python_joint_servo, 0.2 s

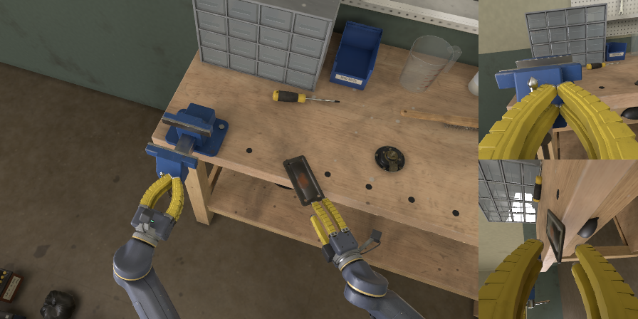R joints -8 8 -30 126 -25 -62 -32, 515 -130 15, 97 -7 -24, -24 2 -97, 41. L joints 21 10 7 87 -109 63 -87, 722 201 93, 70 -71 7, -71 -70 0, 0. Camera 261 215 1007, 43 -19 -88, -41 -91 -1
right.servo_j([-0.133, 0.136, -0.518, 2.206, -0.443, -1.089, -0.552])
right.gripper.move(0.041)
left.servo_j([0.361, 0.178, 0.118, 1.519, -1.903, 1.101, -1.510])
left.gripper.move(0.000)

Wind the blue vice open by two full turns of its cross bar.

right.servo_j([-0.086, 0.136, -0.502, 2.152, -0.422, -1.072, -0.550])
